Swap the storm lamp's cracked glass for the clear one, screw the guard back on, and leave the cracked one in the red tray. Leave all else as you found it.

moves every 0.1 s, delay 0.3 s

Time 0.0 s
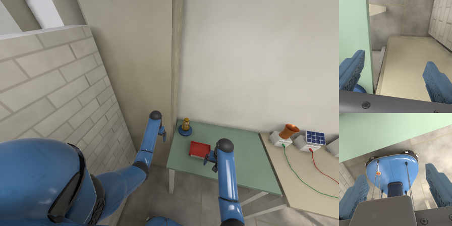C542 R567684333500600500594500465094e559650258 L477684384500600500406500535094e463644308

hold
L506499499500503500500
L516499498500507500497
L529498498500512500500
L541497498500517500497
L548497497500521500500
L550497496500522500500
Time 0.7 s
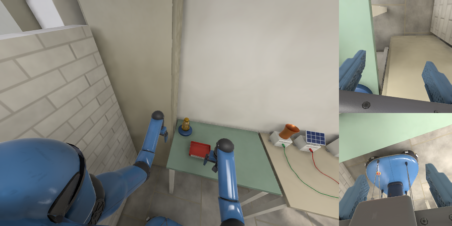C542 R567684333500600500594500465094e559650258 L482684384500600500409500542091e464644308

L551497496500522500500
L550497496500522499495
L550497496500522499500
L550497497500522499500
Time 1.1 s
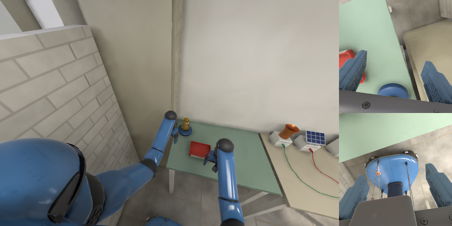C542 R567684333500600500594500465094e559650258 L503682383499600500427500568088e472641311

L549497497500522500500
L548497496500521500497
L541497496500517499500
L529498498500513499500
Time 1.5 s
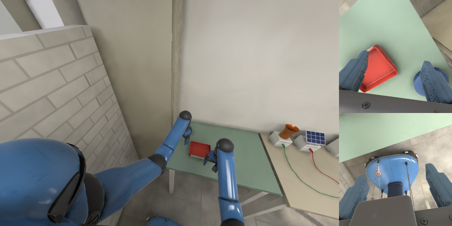C542 R567684333500600500594500465094e559650258 L528681382500600500458500591083e486634315

L516499499501508499500
L506499499
L500499500500500500500
hold
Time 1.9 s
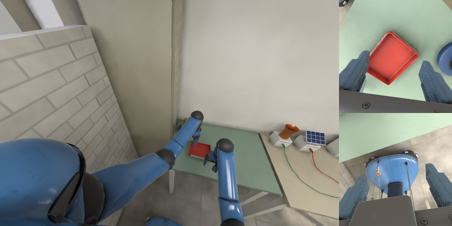C542 R567684333500600500594500465094e558650258 L542681381500600500478500597080e494628317

hold
B501499501
B504497503
B508494507
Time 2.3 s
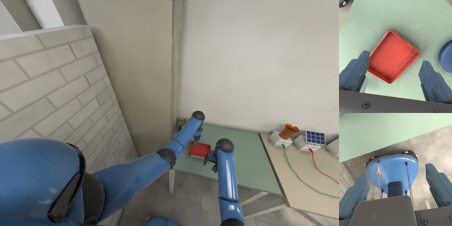C542 R567684333500600500594500465094e559650258 L542680381500600500478500597080e494627317

B511490511
L502501501 B515487514
B518484516
B522482519
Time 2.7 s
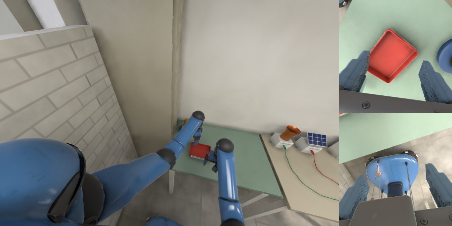C542 R568683334500600500594500465094e560650259 L542680381500600500478500597080e495628318

R501500500 B524480522
B527478525
B529477527
B531476528
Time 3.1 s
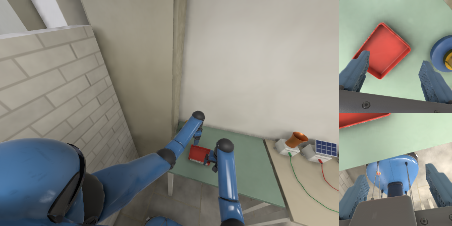C542 R567684333500600500594500465094e557650257 L542680381500600500478500597080e493628316

B532474529
B533473530
B534472531
B534472531
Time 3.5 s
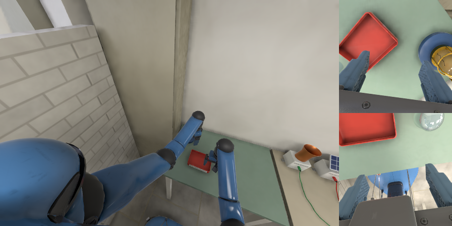C542 R567684333500600500594500465094e557650256 L542680381500600500478500597080e493628316

B533473530
B533474530
B532475529
B530476527
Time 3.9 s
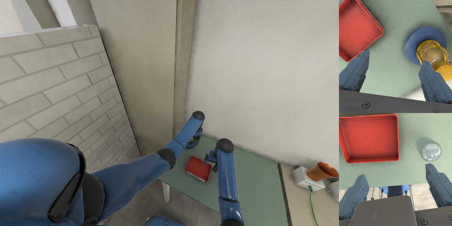C542 R567684333500600500594500465094e557650256 L542680381500600500478500597080e493628316

B527477525
B525479524
B523481521
B520483518
